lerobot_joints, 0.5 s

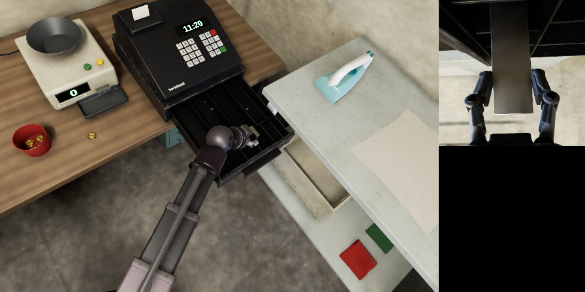R joints 14 108 93 -30 -51 42, 813 -267 928, 52 -53 -67, 71 71 0, 39. Torso joints 559. Camera 361 -128 1716, 45 -5 -89, 16 -98 14
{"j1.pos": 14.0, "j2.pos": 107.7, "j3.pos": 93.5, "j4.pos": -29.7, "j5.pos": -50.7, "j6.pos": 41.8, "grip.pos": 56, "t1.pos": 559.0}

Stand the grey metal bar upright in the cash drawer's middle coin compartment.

{"j1.pos": 13.9, "j2.pos": 107.3, "j3.pos": 93.1, "j4.pos": -30.5, "j5.pos": -50.2, "j6.pos": 42.3, "grip.pos": 42, "t1.pos": 535.2}
